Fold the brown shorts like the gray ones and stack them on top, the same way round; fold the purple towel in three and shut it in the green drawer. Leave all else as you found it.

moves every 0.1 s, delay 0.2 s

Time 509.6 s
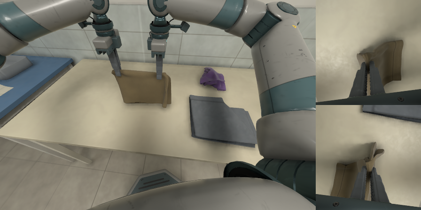C550 R502575359501600503489503401011e584522345 L452575366500600503512497599007e386525312 E488550

R497462527507496499500e490475494 L496462520507496499500
R497467529508496499500e491471491 L496467521508496499500
R496474530508495499500e491475492 L495474521508496500500
R495479531508495500500 L495479522507495500500
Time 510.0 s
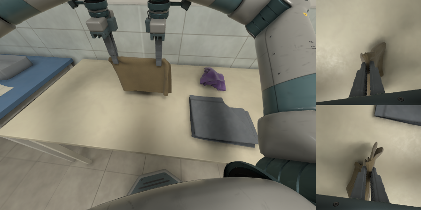C550 R501562368501599510493510401011e581514343 L451562372501599510508490599007e389518311 E488550

R494482532507494501500 L493482522507493501500
R493485532507493501500 L493485522506493501500
R491487533506493500500 L491487523507493501500
R490489533507493500500 L490488522506493500500
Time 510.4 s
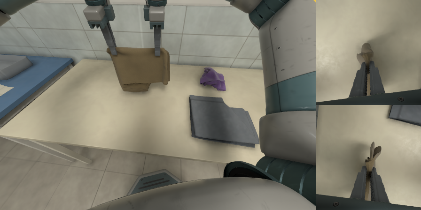C550 R499556379500598518500518402011e578510342 L449556380499598518500482598007e391515311 E488550

R489489533506493500500 L489489522506493500500
R488490533506493501500 L489490522506493500500
R487491533506493501500e482500503 L489492522506493501500
R487493533506494501500 L489493522506494501500
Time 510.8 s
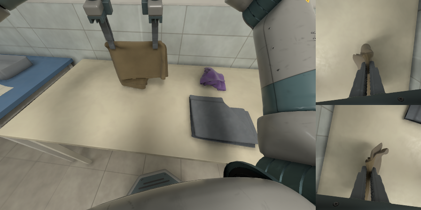C550 R496553389499597523507523403011e573510343 L446553387498597523494477597007e393514311 E488550

R487494532506494500500 L488494521506494501500
R488495531506495500500 L488494520505494501500
R488496530505495500500 L488495519505495500500
R488496529505495501500 L489496518504495500500
